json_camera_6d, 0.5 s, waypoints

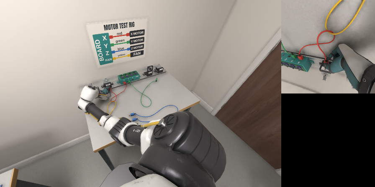R -237 -34 853, 20 -60 78, -3 79 61, 1, tips 15 34 124, 16 55 125, 6 45 62, -10 43 56, -22 42 51. Base. Head -58 45. Camera 632, 3 -70 -72
{"arm": {"position": [-0.237, -0.034, 0.853], "rotation": [0.979, 0.145, -0.140, -0.030, 0.790, 0.613], "gripper": 0.001, "thumb": [0.015, 0.034, 0.124], "index": [0.016, 0.055, 0.125], "middle": [0.006, 0.045, 0.062], "ring": [-0.010, 0.043, 0.056], "little": [-0.022, 0.042, 0.051]}, "base": [0.000, 0.000, 0.000], "head": [-1.011, 0.777]}

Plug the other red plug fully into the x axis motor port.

{"arm": {"position": [-0.241, -0.038, 0.857], "rotation": [0.980, 0.116, -0.162, 0.006, 0.793, 0.610], "gripper": 0.000, "thumb": [0.017, 0.052, 0.118], "index": [0.019, 0.037, 0.117], "middle": [0.006, 0.045, 0.063], "ring": [-0.011, 0.043, 0.056], "little": [-0.021, 0.041, 0.051]}, "base": [0.000, 0.000, 0.001], "head": [-1.010, 0.777]}
